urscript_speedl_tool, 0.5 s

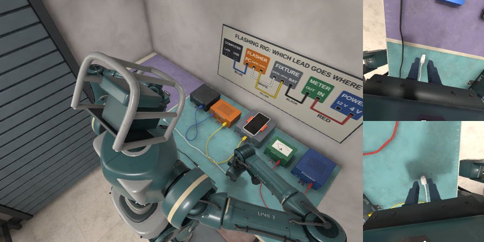R 188 851 336, -1 100 0, -71 -1 -70, 24. L -165 851 719, 1 100 0, 75 -1 66, 21. Base. Camera 904, -5 79 61, 100 6 0

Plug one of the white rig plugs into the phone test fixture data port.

speedl(in_tool([-0.022, -0.003, 0.072, 0.00, 0.00, 0.05]), a=5) # right
rq_move(200) # right
speedl(in_tool([-0.024, 0.000, 0.077, -0.01, -0.01, -0.05]), a=5) # left
rq_move(207) # left
set_base([0.000, 0.000, 0.000])
